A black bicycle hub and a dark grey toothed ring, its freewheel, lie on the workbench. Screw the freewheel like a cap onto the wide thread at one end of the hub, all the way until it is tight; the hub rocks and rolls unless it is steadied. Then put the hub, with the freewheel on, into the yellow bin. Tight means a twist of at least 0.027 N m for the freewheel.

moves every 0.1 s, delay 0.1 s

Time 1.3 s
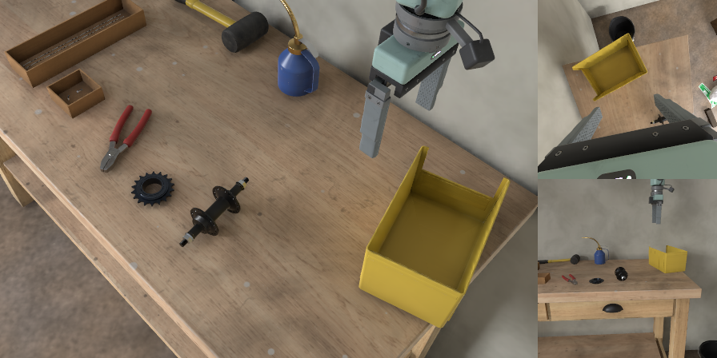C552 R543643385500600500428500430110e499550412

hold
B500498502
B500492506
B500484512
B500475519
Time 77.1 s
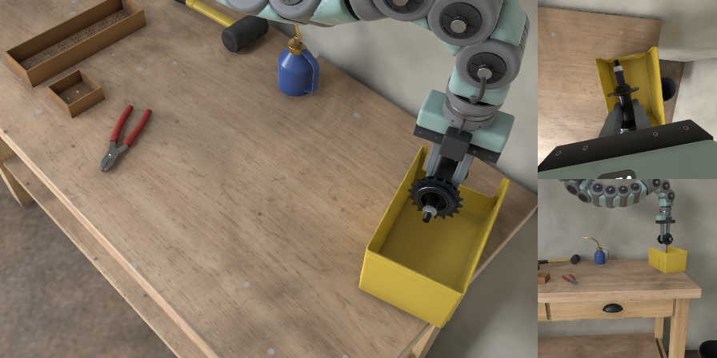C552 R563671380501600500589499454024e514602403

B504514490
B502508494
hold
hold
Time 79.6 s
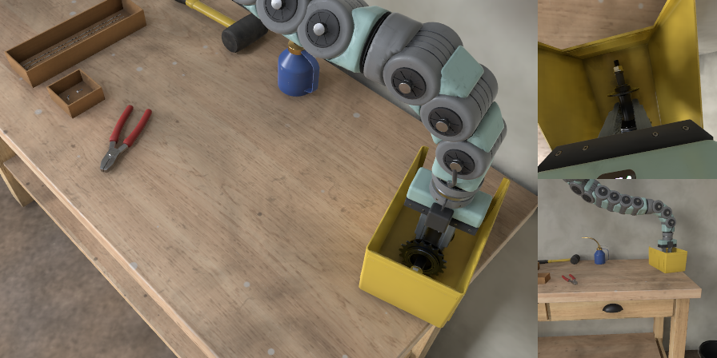C552 R566708378500600500586500450024e522619408

hold
hold
hold
hold
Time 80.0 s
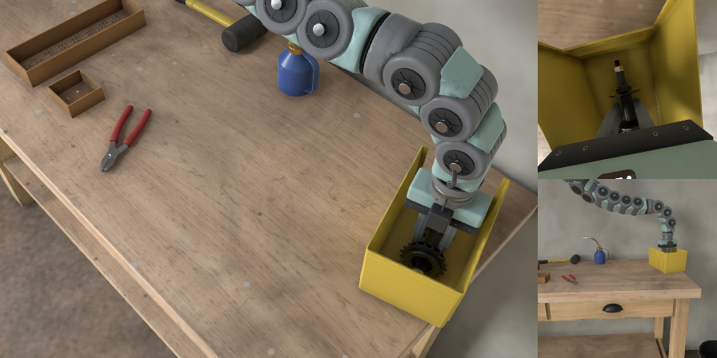C552 R566708378500600500586500450034e522619408

hold
hold
R500498500
R500493500
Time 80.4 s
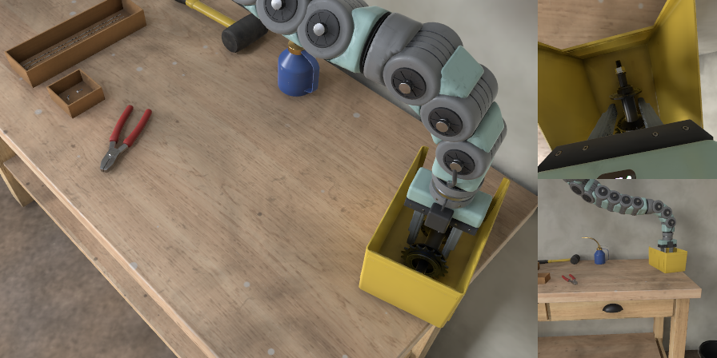C552 R566708378500600500586500450046e522619408

R500485500
R499476500
R501467500e495486495
R501460499e497480494
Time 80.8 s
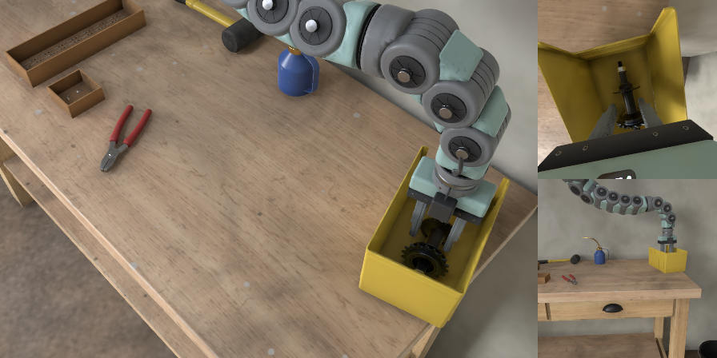C552 R566700378500600499586499450046e519618407

R500458500e496479493
R499457499
R500460500
R500463500
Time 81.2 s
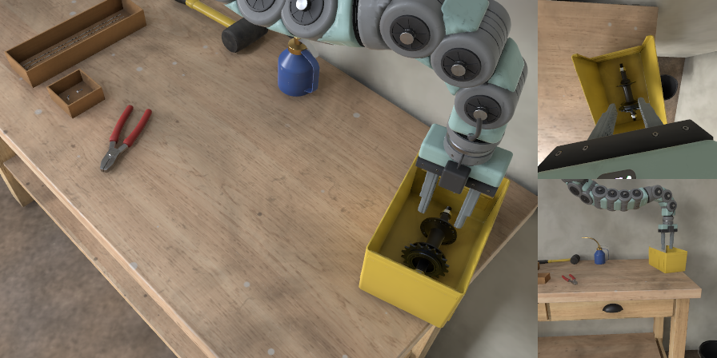C552 R566682378501600499586499450046e517610403

R499472499
R499481499
R501488500
hold
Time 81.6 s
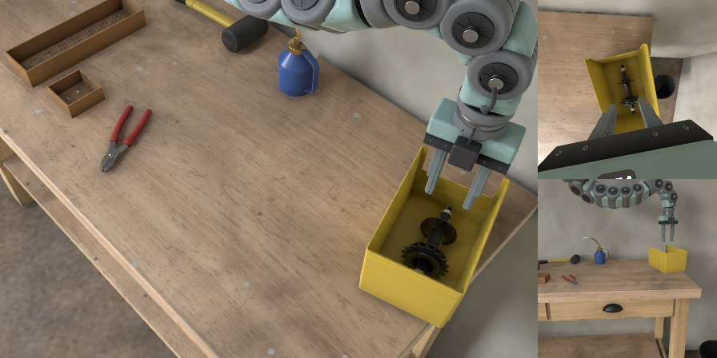C552 R566671378500600499586499450046e517603401

hold
R500500500
hold
hold
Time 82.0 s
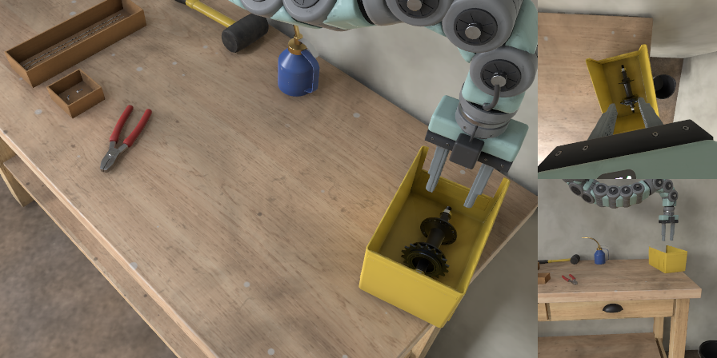C552 R566671378500600500586500450046e517602401

hold
hold
hold
hold
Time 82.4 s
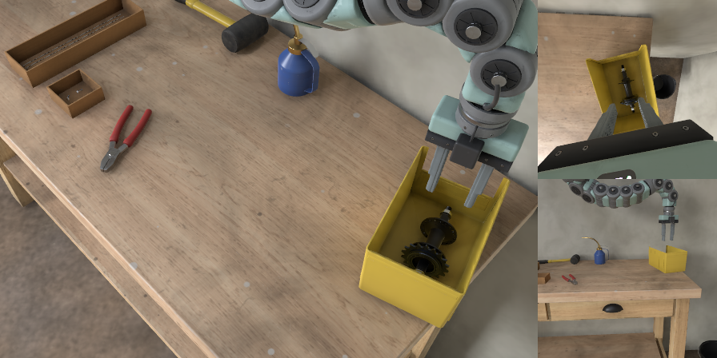C552 R566671378500600500586500450046e517602401

hold
hold
hold
hold
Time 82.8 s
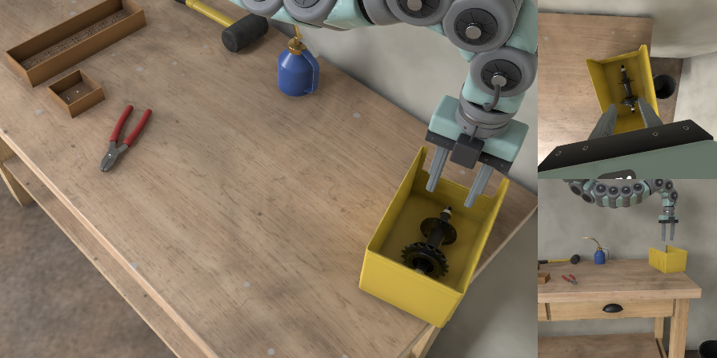C552 R566671378500600500586500450046e517602401

done
